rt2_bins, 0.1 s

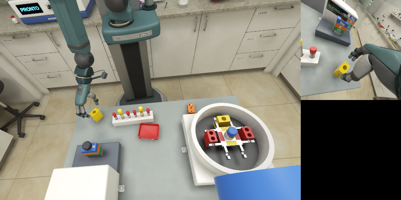R 459 -203 87, 5 6 -100, 82 -57 0, 59, tips 15 10 124, 24 84 125, 6 84 125. Base. Camera 900 64 669, -60 2 -80, 15 99 -8

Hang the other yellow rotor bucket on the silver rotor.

0 128 128 123 128 128 128 117 129 129 128 128 130 128 128 130 128 128 128 128
